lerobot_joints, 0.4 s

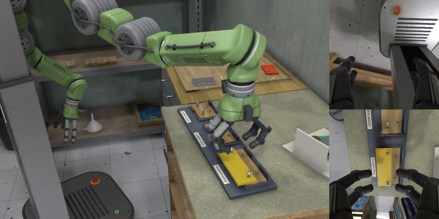R joints 74 44 20 40 132 131 77, 247 -762 953, 0 0 -100, 95 -31 0, 47, tips 18 -32 131, 18 31 131, -18 31 131, -18 -32 131. L joints -6 -35 21 59 159 82 -109, 59 188 552, -42 0 -91, 0 -100 0, 126, tips 18 74 147, 18 -74 147, -18 -74 147, -18 74 147. Torso joints 746. Base. Camera -246 -1261 1465, 44 74 -50, 84 -54 -5
{"right_j1.pos": 73.5, "right_j2.pos": 43.5, "right_j3.pos": 20.1, "right_j4.pos": 40.4, "right_j5.pos": 132.3, "right_j6.pos": 131.2, "right_j7.pos": 76.8, "right_grip.pos": 37, "right_thumb_x.pos": 18.3, "right_thumb_y.pos": -31.7, "right_thumb_z.pos": 130.8, "right_index_x.pos": 18.4, "right_index_y.pos": 31.4, "right_index_z.pos": 130.8, "right_middle_x.pos": -18.4, "right_middle_y.pos": 31.4, "right_middle_z.pos": 130.6, "right_ring_x.pos": -18.4, "right_ring_y.pos": -31.8, "right_ring_z.pos": 130.8, "left_j1.pos": -5.5, "left_j2.pos": -35.3, "left_j3.pos": 20.9, "left_j4.pos": 58.9, "left_j5.pos": 158.9, "left_j6.pos": 82.1, "left_j7.pos": -109.4, "left_grip.pos": 100, "left_thumb_x.pos": 18.4, "left_thumb_y.pos": 74.0, "left_thumb_z.pos": 146.6, "left_index_x.pos": 18.4, "left_index_y.pos": -74.1, "left_index_z.pos": 146.5, "left_middle_x.pos": -18.4, "left_middle_y.pos": -74.1, "left_middle_z.pos": 146.5, "left_ring_x.pos": -18.4, "left_ring_y.pos": 74.1, "left_ring_z.pos": 146.5, "t1.pos": 745.6, "forward.pos": 0.0, "left.pos": 0.0, "turn_left.pos": 0.0}

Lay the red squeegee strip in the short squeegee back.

{"right_j1.pos": 73.0, "right_j2.pos": 42.8, "right_j3.pos": 20.8, "right_j4.pos": 40.9, "right_j5.pos": 131.6, "right_j6.pos": 131.8, "right_j7.pos": 76.8, "right_grip.pos": 38, "right_thumb_x.pos": 18.2, "right_thumb_y.pos": -31.8, "right_thumb_z.pos": 130.8, "right_index_x.pos": 18.4, "right_index_y.pos": 31.4, "right_index_z.pos": 130.7, "right_middle_x.pos": -18.4, "right_middle_y.pos": 31.4, "right_middle_z.pos": 130.5, "right_ring_x.pos": -18.4, "right_ring_y.pos": -31.8, "right_ring_z.pos": 130.7, "left_j1.pos": -4.1, "left_j2.pos": -34.7, "left_j3.pos": 20.8, "left_j4.pos": 58.3, "left_j5.pos": 158.4, "left_j6.pos": 82.4, "left_j7.pos": -110.7, "left_grip.pos": 100, "left_thumb_x.pos": 18.4, "left_thumb_y.pos": 74.0, "left_thumb_z.pos": 146.6, "left_index_x.pos": 18.4, "left_index_y.pos": -74.1, "left_index_z.pos": 146.5, "left_middle_x.pos": -18.4, "left_middle_y.pos": -74.1, "left_middle_z.pos": 146.5, "left_ring_x.pos": -18.4, "left_ring_y.pos": 74.1, "left_ring_z.pos": 146.5, "t1.pos": 745.6, "forward.pos": 39.5, "left.pos": 24.5, "turn_left.pos": 0.0}
